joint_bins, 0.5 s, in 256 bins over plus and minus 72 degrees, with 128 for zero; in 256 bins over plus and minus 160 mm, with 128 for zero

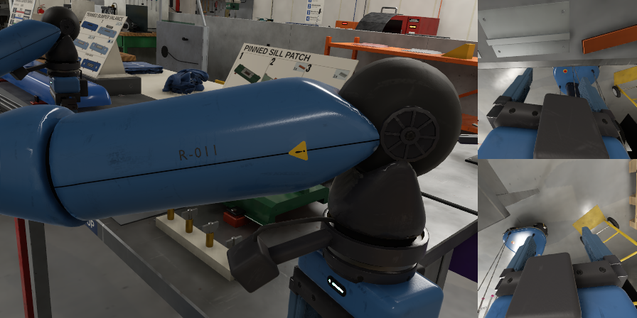R joints 35 27 78 0 -105 -35, 500 -511 119, 0 0 -100, 0 -100 0, 94. L joints 13 1 115 0 -115 -13, 413 292 120, 0 0 -100, 0 -100 0, 94. Torso joints 802. Base. Camera 285 -695 399, 47 82 -32, 88 -48 7

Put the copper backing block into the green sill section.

129 128 129 128 128 128 255 128 127 129 128 128 128 255 128 166 162 133
